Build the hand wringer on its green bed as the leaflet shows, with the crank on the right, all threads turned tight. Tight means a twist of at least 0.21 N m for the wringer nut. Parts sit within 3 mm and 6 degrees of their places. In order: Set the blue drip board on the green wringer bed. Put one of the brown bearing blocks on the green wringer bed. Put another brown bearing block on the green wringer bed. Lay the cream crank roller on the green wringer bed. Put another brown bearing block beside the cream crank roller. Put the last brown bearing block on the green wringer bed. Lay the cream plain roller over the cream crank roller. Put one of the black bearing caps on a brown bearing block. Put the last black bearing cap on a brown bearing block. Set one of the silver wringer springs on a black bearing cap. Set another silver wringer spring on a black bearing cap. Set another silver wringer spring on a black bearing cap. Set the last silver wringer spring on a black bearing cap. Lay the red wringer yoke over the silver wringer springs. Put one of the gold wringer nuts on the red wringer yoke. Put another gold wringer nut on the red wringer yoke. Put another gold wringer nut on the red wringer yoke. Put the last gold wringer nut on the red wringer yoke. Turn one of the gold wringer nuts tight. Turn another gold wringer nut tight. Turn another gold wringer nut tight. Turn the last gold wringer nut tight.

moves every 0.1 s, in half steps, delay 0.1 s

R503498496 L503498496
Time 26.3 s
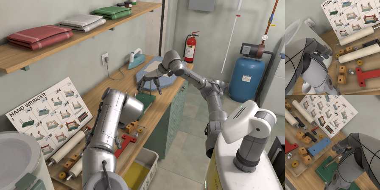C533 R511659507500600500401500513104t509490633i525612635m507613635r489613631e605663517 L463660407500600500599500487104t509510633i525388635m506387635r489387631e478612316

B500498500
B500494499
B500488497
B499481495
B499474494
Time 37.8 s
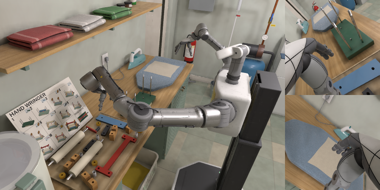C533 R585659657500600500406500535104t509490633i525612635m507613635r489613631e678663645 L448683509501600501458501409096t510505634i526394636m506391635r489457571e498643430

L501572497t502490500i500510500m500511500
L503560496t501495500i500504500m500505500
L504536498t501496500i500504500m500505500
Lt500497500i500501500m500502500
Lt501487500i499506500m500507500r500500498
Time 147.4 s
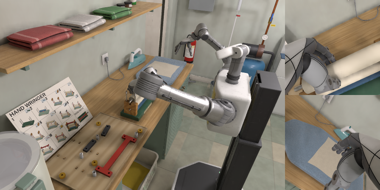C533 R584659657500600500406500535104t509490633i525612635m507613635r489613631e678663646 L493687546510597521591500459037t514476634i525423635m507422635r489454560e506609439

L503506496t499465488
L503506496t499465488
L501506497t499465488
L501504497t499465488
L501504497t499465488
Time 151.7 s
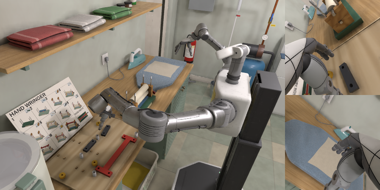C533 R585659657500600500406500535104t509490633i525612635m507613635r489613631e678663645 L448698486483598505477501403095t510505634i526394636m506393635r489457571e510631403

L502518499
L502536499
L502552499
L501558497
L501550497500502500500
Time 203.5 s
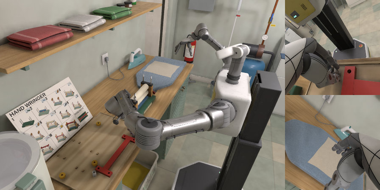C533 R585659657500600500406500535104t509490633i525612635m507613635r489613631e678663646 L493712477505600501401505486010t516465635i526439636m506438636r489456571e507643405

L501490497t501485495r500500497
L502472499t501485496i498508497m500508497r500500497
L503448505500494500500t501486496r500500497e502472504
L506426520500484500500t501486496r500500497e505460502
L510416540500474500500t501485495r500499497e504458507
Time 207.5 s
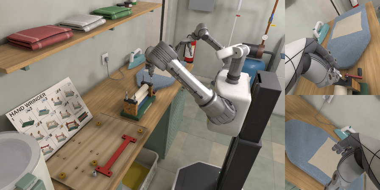C533 R585659657500600500406500535104t509490633i525612635m507613635r489613631e677663646 L516667579501600507508507401008t516463634i526439635m507438635r489454560e521587466

L501510497t499485495
L501510497t499485495
L501510497t499485495i498507497
L501508497t499485495
L501510497t499485495
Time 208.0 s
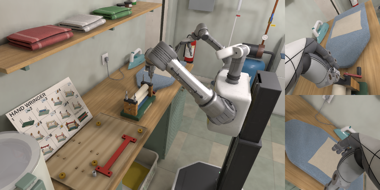C533 R585659657500600500406500535104t509490633i525612635m507613635r489613631e677663646 L516669579501600507508507401008t516463634i526439636m507438635r489454560e521588467

L501508497t499485495
Lt499486495
L501498497t499486495
Lt499486496
Lt499486496
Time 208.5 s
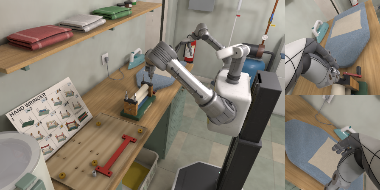C533 R585659657500600500406500535104t509490633i525612635m507613635r489613631e677663646 L516670578501600507508507401008t516463634i526439635m507439635r489454560e521588468

Lt499485495
Lt499485495
Lt499485495
Lt498485495
L504498498502500499500t498485495
L505498497t498486495
Lt498485495
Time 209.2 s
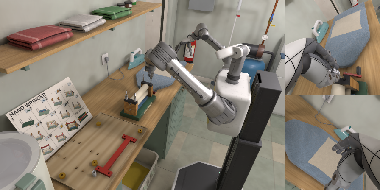C533 R585659657500600500406500535104t509490633i525612635m507613635r489613631e677663646 L516670579501600507508507401008t516463634i526439635m507439635r489454560e521588467

Lt498486495
L503502496t498486495
L501506497t498486495
Lt498486496
Lt498486496
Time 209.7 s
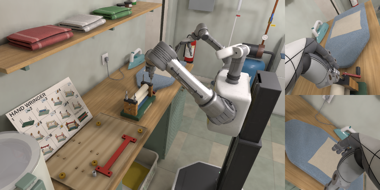C533 R585659657500600500406500535104t509490633i525612635m507613635r489613631e677663646 L517671578502600508509508401008t516463634i526439635m507439635r489454560e521588467

L503498496t498485496
Lt498485495
Lt498485495
L501502497t498485495i499507498
L501514497t498486495
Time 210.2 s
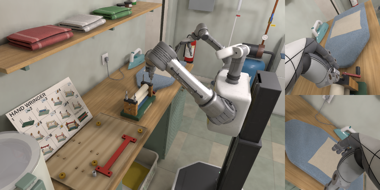C533 R585659657500600500406500535104t509490633i525612635m507613635r489613631e677663646 L517671578502600508508508401008t516463634i526439635m507439635r489454560e521588467

L501528497t497486495
L501538497t497486495
L501538497t497486495e491516518
L503530496t497486495e491514514
L504518498t497486496e493512508
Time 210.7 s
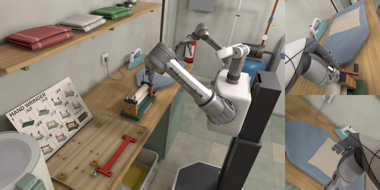C533 R585659657500600500406500535104t509490633i525612635m507613635r489613631e677663646 L516678579502600508509507401008t516463634i526439636m507438635r489454560e520590470

Lt497486496e494510505
L503500496t497486496
L503500496t497485495
Lt497485495
Lt498491497i499504498m500504498
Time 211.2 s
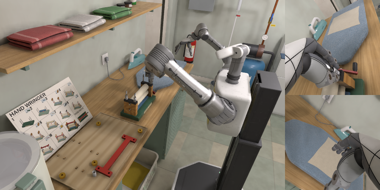C533 R585659657500600500406500535104t509490633i525612635m507613635r489613631e678663646 L517681578501600508509508401008t516463634i526439636m507439635r489454560e518592470

Lt500499500i500501500m500501500
Lt500501500i500499500m500499500
Lt500501500
L501492497t500501500i500499500m500499500
L501472497t500501500i500499500m500499500
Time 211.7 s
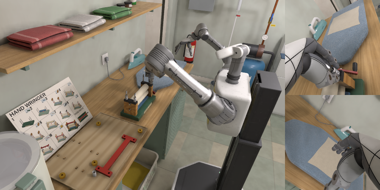C533 R585659657500600500406500535104t509490633i525612635m507613635r489613631e678663646 L517681579502600508508508401011t516465634i527438636m507437635r489454560e518592470

L500446496500498500500t499504500i500496500m500496500
L500416487500492500500t499507500i499490500m500491500r500502504
L494402471500488500500t499508500i499489500m500490500r500501506
L483404446498484501500t499504500m500493500r500501507e515472434
L472422425498482501500i500497500r500501506e518472423
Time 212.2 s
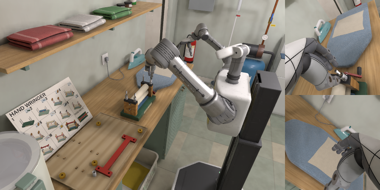C533 R585659657500600500406500535104t509490633i525612635m507613635r489613631e678663646 L516666576502600508513508401026t515471634i526429636m507429635r489455564e524584465

L467440407498482501500r500501505e518476414
L462460398498480501500e515484408
L459474393498480501500e516492410
L458486389498478501500e518498409
L458494389497478499500e520502413
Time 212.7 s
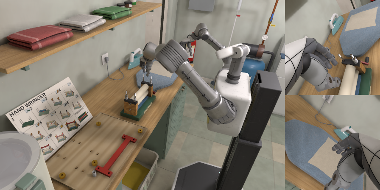C533 R585659657500600500406500535104t509490633i525612635m507613635r489613631e678663646 L506652554500600508530508405030t515473634i526426636m507426635r489456571e529578441

L459502391497476499500e519506416
L458506389498476501500e518512418
L458510389498476501500e520518417
L458514389498476501500e519524420
L459518391497476499500e508542417
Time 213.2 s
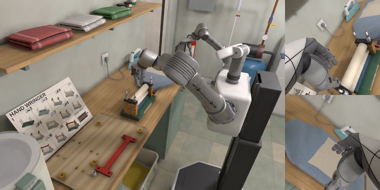C533 R585659657500600500406500535104t509490633i525612635m507613635r489613631e678663646 L495652526498600507548507413030t515473634i526426636m507426635r489456571e534581418

L459520391497474499500e506550416
L459522391498474501500e509556418
L459524391498474501500e511560422
L459524393498474501500
L459528393498474501500
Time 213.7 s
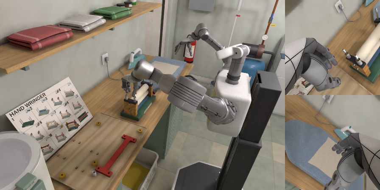C533 R585659657500600500406500535104t509490633i525612635m507613635r489613631e677663646 L483657499497600506567507426030t515473634i526426636m507426635r489456571e537594395

L460530394498476501500e519558441
L458530393497476499500
L458532393497474499500
L460534397498474501500
L461536396498476501500
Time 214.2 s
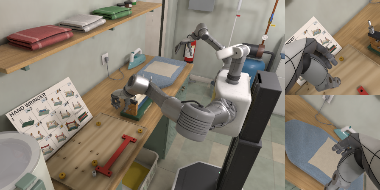C533 R584659657500600500406500535104t509490633i525612635m507613635r489613631e678663646 L472665472496600505581506442030t515473634i526426636m507426635r489456571e543608379

L461536396498476501500
L461538396498476501500
L460540399498476501500
L461544401498478501500
L461544401500478500500
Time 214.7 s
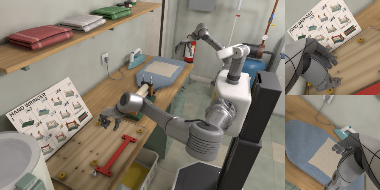C533 R585659657500600500406500535104t509490633i525612635m507613635r489613631e678663646 L461675446495600503592506461030t515473634i526426636m507426635r489456571e549618370

L463546400500478500500
L464548401498480501500
L465554408498482501500
L465558412498482501500
L473558426498484501500
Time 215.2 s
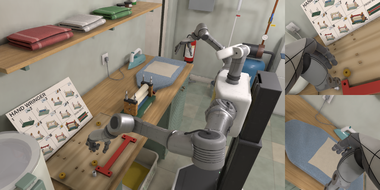C533 R585659657500600500406500535104t509490633i525612635m507613635r489613631e678663646 L451688421495600502597505478030t515473634i526426636m507426635r489456571e552623367

L483552450498488501500
L491538475
hold
L502502499
L504498500501498502500
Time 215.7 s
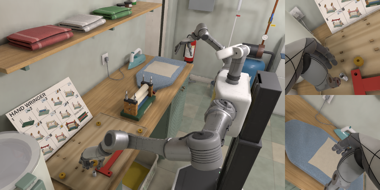C533 R584659657500600500406500535104t509490633i525612635m507613635r489613631e677663646 L446699409496600501599505486030t515473634i526426636m507426635r489456571e550624368

hold
L502498499
L500504500
L498520501e488506504
L496538502e482512505
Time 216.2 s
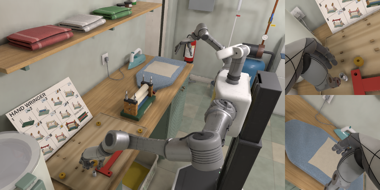C533 R584659657500600500406500535104t509490633i525612635m507613635r489613631e677663646 L446700409495600501599505487030t515473634i526426636m507426635r489456571e550624367

L498552501
L500552500
L502542499
L502528499
L502512499
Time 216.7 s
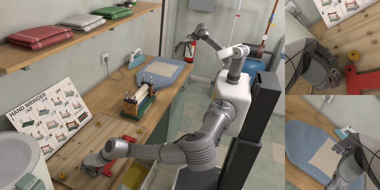C533 R584659657500600500406500535104t509490633i525612635m507613635r489613631e677663646 L445711410495600501599505487030t515473634i526426636m507426635r489456571e546627369

hold
hold
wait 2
L503498501
hold
L503498501
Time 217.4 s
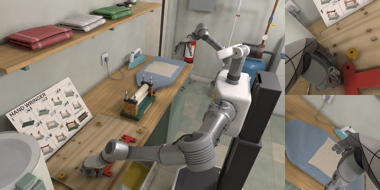C533 R584659657500600500406500535104t509490633i525612635m507613635r489613631e677663646 L445713410495600501599505487030t515473634i526426636m507426635r489456571e546627369

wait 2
Lt500498500i500502500m500501500
Lt501495500i500506500m500505500
Lt501494500i500506500
Lt501495500i500506500m500505500
Lt501495500i500506500m500505500
Lt501495500i500506500m500505500
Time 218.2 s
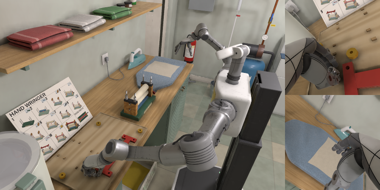C533 R584659657500600500406500535104t509490633i525612635m507613635r489613631e677663646 L445713410495600501599505487019t516467634i526432636m507431635r489456571e546627369

Lt501495500i500507500m500505500
Lt501495500i500507500m500506500
Lt500497499i499503499m500502499
Lt501491497i498504498m500503498r500500499
Lt502485494i498506496m500505496r500500497
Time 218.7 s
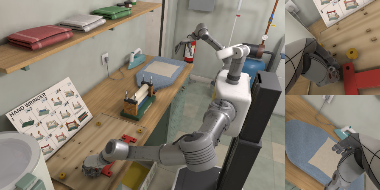C533 R584659657500600500406500535104t509490633i525612635m507613635r489613631e677663646 L445713410495600501599505487010t516464635i527439637m507436636r489456571e546627369

Lt502483494i498508497m500506497
L502496499t501484495i498509497m500507497r500500497
L503484501t501485495i498510497r500500497
L503468501t501485495r500500497
L507444512498502501500t501485495r500499497
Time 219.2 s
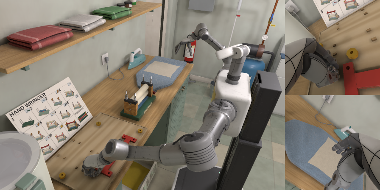C533 R584659657500600500406500535104t509490633i525612635m507613635r489613631e677663646 L445712410495600501599505487008t517461634i526438636m507436635r489456567e546627369

L511426530498506501500t501485495r500499497
L518422556500512500500t501485495r500499497
L524430576500514500500t501485495r500499497
L529440589500516500500t501485495
L531446594500516500500t501485495r500499498
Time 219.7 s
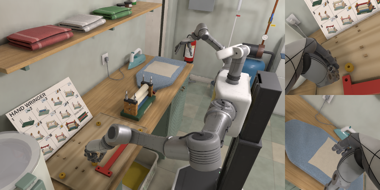C533 R585659657500600500406500535104t509490633i525612635m507613635r489613631e677663646 L449696420494600501598506481008t517462634i526438636m507436635r489455562e549625368

L533452598501518497500t501485495
L531456599501518497500t501485495e474478520
L532460600500518500500t501485495e470476525
L532460600500518500500t501485495
L534464600502518499500t501485495
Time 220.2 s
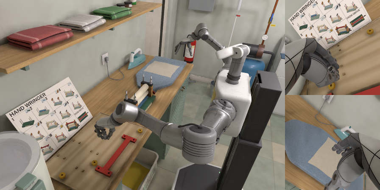C533 R584659657500600500406500535104t509490633i525612635m507613635r489613631e678663646 L457684445494600502594506466008t517462634i526438636m507436635r489454560e545621372

L534466600502520499500t501485495
L532468600500520500500t501485495
L532468600500520500500t501485495e459470546
L533470602502520499500t501485495e459466551
L533470602502520499500t501485495e460468553
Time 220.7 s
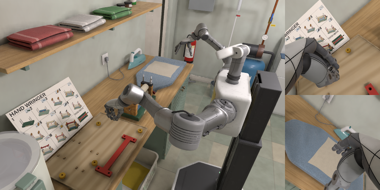C533 R584659657500600500406500535104t509490633i525612635m507613635r489613631e678663646 L466675472495600502587505450008t517462634i526438636m507436635r489454560e535615381

L535472601502520499500t501485495e458472558
L533474602500522500500t501485495e459472560
L533474602500522500500t501485495e460470566
L533476602502520499500t501485495e462472570
L535476601502520499500t501485495e465474570
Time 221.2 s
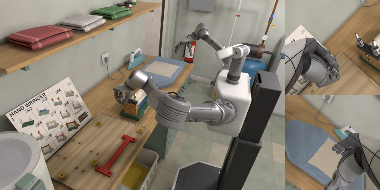C533 R584659657500600500406500535104t509490633i525612635m507613635r489613631e678663646 L474669499496600503576505435008t517462634i526438636m507436635r489454560e525607397

L534478600503520501500t501485495e466476577
L533478602503520501500t501485495
L533480602502520499500t501485495
L533480602500520500500t501485495
L533482602501520502500t501485495e478482588
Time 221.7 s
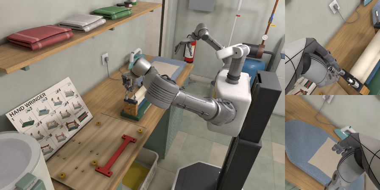C533 R585659657500600500406500535104t509490633i525612635m507613635r489613631e678663646 L483663526497600504563505423008t517462634i526438636m507436635r489454560e517600417

L535484601503518501500t501485495e484484590
L535484601503518501500t501485495e487488591
L535486601502518499500t501485495e486494593
L533488602502516499500t501485495e489498596
L533492602503516501500t501485495e493502599
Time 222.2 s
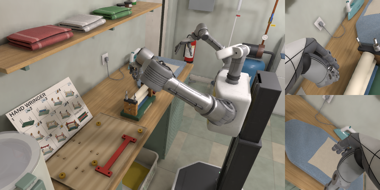C533 R585659657500600500406500535104t509490633i525612635m507613635r489613631e678663646 L492660553498600504549504413008t517462634i526438636m507436635r489454560e513596440

L533496602501516502500t501485495e497506598
L534502600501516502500t501485495e499512598
L531510594503514501500t501485495e499518593
L523520569503510501500t501485495
L513526538503506501500t501485495
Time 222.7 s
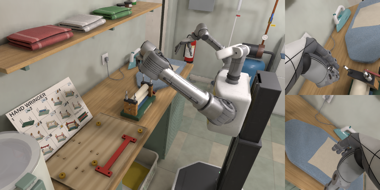C533 R585659657500600500406500535104t509490633i525612635m507613635r489613631e677663646 L501660580499600504536504407008t517462634i526438636m507436635r489454560e513598465

L504522512t501485495
L502508499t501485495
Lt501485495
Lt501485495
Lt501485495
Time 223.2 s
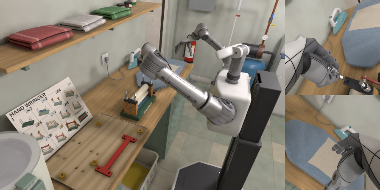C533 R584659657500600500406500535104t509490633i525612635m507613635r489613631e678663646 L503664585499600505534505406008t517462634i526438636m507436635r489454560e512601470

L500500496504500498500t501485495
L500502491509500495500t500485495
L501504488509500495500t500485495
L502506490507500496500t500485495
L502510495t500485495
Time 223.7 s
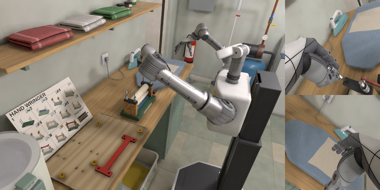C533 R584659657500600500406500535104t509490633i525612635m507613635r489613631e678663646 L503665585501600509534508406008t517462634i526438636m507436635r489454560e511602468

L501510497t500485495
L502510499t500485495
L501508497t500485495
L501508497t500485495m499506498
L501510497t500485495
